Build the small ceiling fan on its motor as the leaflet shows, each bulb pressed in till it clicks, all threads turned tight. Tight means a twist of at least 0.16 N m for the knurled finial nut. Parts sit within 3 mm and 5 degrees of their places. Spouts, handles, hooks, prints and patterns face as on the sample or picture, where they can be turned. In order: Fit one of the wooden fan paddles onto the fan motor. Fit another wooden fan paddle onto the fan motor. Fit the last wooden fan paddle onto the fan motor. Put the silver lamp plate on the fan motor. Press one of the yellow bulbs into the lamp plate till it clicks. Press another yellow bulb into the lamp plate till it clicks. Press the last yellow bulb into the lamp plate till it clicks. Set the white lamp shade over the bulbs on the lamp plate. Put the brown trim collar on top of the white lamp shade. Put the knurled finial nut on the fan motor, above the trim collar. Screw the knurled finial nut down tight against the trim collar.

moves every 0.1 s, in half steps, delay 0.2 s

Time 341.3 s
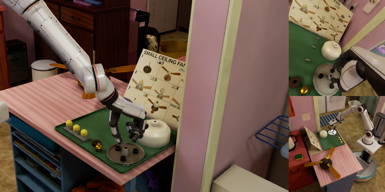C525 R497672524500600500589500546033t521540676i533594678m509594678r486557593l470556584e395540527

R496536500
R498524502
R498510502
R498504502
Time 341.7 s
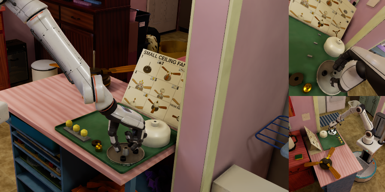C525 R497679524499600500589500546033t521540676i533594678m509594678r486557593l470556584e398543525

hold
Rt500502500i500497500m500497500
Rt500508500i500491500m500492500
Rt500512500i500487500m500488500
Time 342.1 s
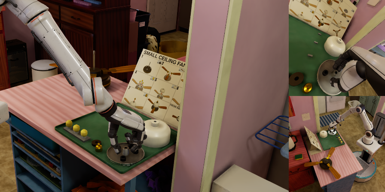C525 R497681524500600500589500546032t521540676i533593678m509594678r486557593l470556584e399544525

Rt500504500i500496500m500497500
Rt501508498i499496498m500496498r500500499l500500499
Rt503522492i498491496m499491495r500500496l500500496
Rt504535485i497483493m499484492l501500496
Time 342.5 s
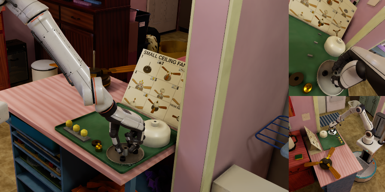C525 R497681524500600500589500546017t521548676i533585678m509586678r486557593l470556584e399544525

Rt504534485i497482493m499484492r500500496l501501496
Rt504534486i497481493m499482492r500500496l501501496
Rt503533486r500500496
Rr500501496l500501497
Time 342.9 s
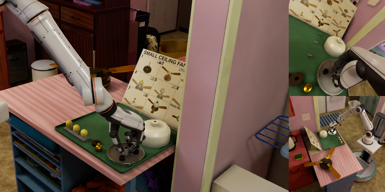C525 R497681524500600500589500546011t522552675i534584677m509585677r486557588l470557579e399544525

Rm499483492r500501496l500501497
hold
R498494500t503534485r499501496l500501497
R498482500
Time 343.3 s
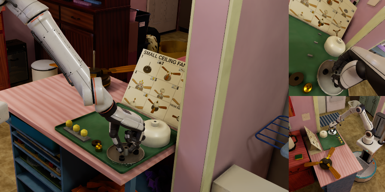C525 R497681524500600500589500546011t522551675i534583677m508584677r486558584l470558575e399544525

R498466502
R497446506t503533486r500502498l500501499
R497434510
R495444514500502500500
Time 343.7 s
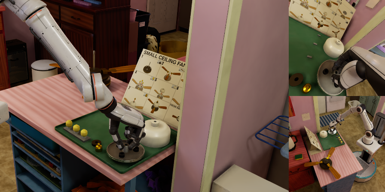C525 R497676524500600500589500546011t522552675i534584677m508584677r486559581l469559573e397542526

R494464516
R495482512
R498492504
R498498500500500500500
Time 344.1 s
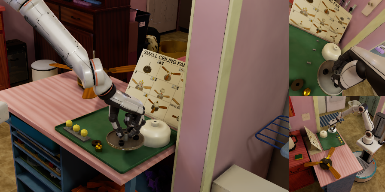C525 R496665527500600500589500545011t522552675i534583677m508584677r486560580l469559572e390537529

hold
R498498504
R492494519500502500500
R486488537500506500500t502533486r499501500
R480480562500508500500
